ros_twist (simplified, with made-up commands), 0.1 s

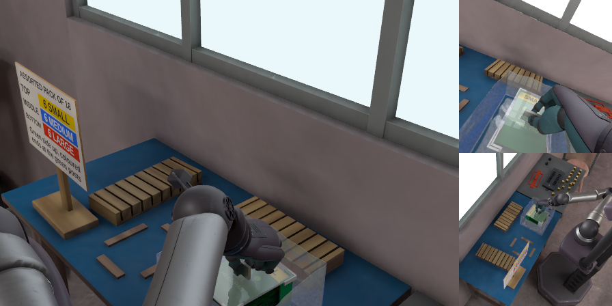R 436 21 112, 0 28 -96, 99 11 4, 0, tips 16 39 124, 16 55 125, 7 45 63, -10 43 56, -22 42 51. Base. Camera 70 -586 707, 43 77 -48, 87 -49 1

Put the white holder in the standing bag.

twist: {linear: {x: 0.001, y: -0.002, z: -0.038}, angular: {x: 0.00, y: 0.00, z: 0.00}}
gripper: {position: 0.000}
thumb: {thumb_x: 0.000, thumb_y: 0.000, thumb_z: 0.000}
index: {index_x: 0.000, index_y: 0.000, index_z: 0.000}
middle: {middle_x: 0.000, middle_y: 0.000, middle_z: 0.000}
ring: {ring_x: 0.000, ring_y: 0.000, ring_z: 0.000}
little: {little_x: 0.000, little_y: 0.000, little_z: 0.000}
cmd_vel: {linear: {x: 0.000, y: 0.000}, angular: {z: 0.00}}
